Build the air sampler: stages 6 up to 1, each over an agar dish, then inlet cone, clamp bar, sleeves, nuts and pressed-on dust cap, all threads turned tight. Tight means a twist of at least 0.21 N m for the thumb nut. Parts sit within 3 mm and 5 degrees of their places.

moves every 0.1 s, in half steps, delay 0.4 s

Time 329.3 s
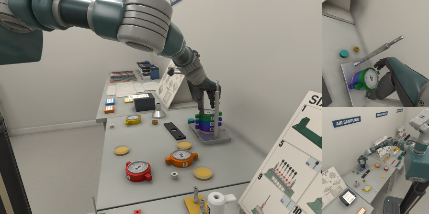C518 R542565448513598488568500573077t515502624i524595626m506594625r490543556l478542551e492489362

R388536463500480503500r500500504l500500502
R387544465500484503500r500500502
R389546466500486503500r500500502
R390546465500486503500
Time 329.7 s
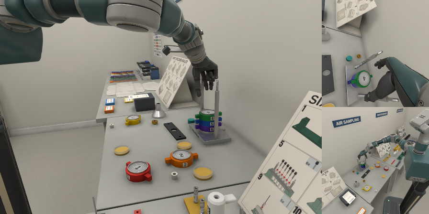C518 R535548445511599494549500587089t515495624i524599626m506599625r490540562l478540557e488481351

R389548466500486503500
R387548465500486503500l501499501
R390546465500486503500
R390546465499486502500
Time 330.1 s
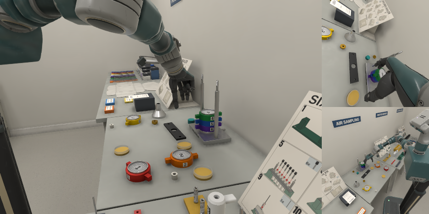C518 R512556437510599496537500593089t515495624i524599625m506599625r490540565l478540559e480481340

R390546467499486502500
R393544467500488503500
R406538471502488501500
R422532477500490500500
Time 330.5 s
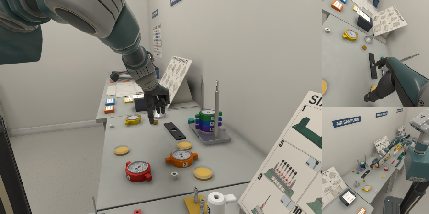C518 R488566429509600498527500596089t515495624i524599625m506599625r490540566l479539560e474481333

R445524484500492500500
R464516490
R481508494499498502500
hold
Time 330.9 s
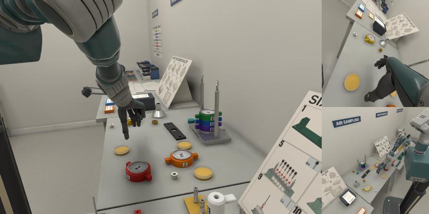C518 R466575422508600499518500598089t515495624i524599625m506599625r490540566l479539560e472482330

hold
hold
hold
hold
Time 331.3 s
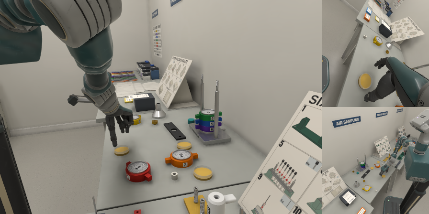C518 R457579419507600499514500599089t515495624i524599625m506599625r490540566l479539560e471484330

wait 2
R499508502t500505500i500493500m500495500
R499518502
R497524503t500505500i500494500m500495500e512510513
R497526503t500505500i500496500m500495500e511512512
R499526504t500502500i500498500m500499500
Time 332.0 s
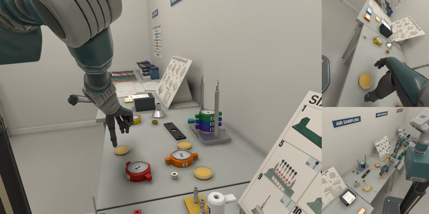C518 R458579419507600499514500599089t515495624i524599625m506599625r490540566l479539560e471484330

R497526500500500500500t500506500i500495500m500497500r500500499l500500499
R497524500t500502500i500499500m500498500r499500500l500501500
R497524500t500506500i500497500m500496500r500500499
R497522500t500499500i500501500m500498500r500500501
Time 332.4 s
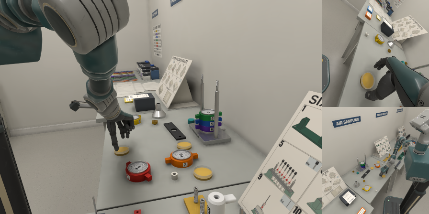C518 R458584419507600499514500599075t515501624i524591625m506592625r490540566l479539560e473486333

R499518502t500499500
Rt500498500l500499500
hold
Ri500502501
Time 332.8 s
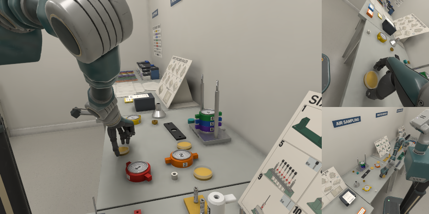C518 R457590419507600499514500599068t515506624i524588625m506590625r490540566l479540560e474490335

Ri501503501
Rt500502500i501497501m500497500
R500498500t500508500i500491500m500492500
R498492499t500512500i500490500m500488500
R497490500t500511500i500491500m500490500
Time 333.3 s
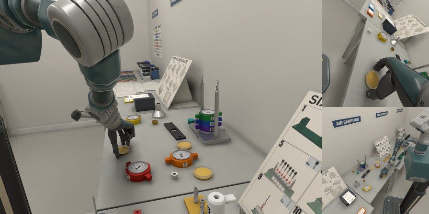C518 R457591419507600500514500599069t515504624i523587625m506589625r490540566l478539560e474491335

Rt500504500i500500499m500497500r500500499
Rt501508499i500498499m500498499r500500497l501501498
Rt501512499i499496499m500496499
Ri499494500r500500497l501501497
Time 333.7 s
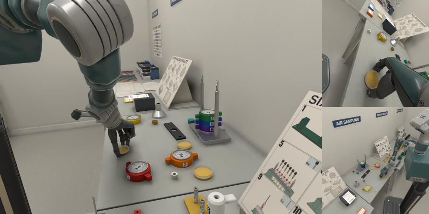C518 R457591419507600499514500599056t515511625i523580626m506582625r490540566l478539560e474491335

R499496502t500512499i499492500m500492499r500500497
R500478500t500512498i500491499r500500497l500500498
R506458502500504500500r500500497l500500498
R531436514500514500500t500513498r500500497l500500498
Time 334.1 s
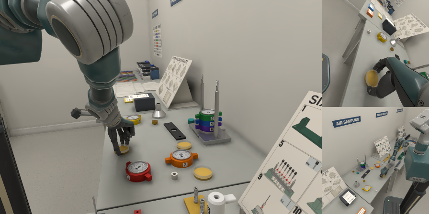C518 R457590419507600499514500599050t515515624i524580625m506579625r490540564l479539558e474490335

R560424526500524500500
R590434537501534498500t501514498i499494499r500501497l500501498
R606452543501540498500
R615462545500544500500
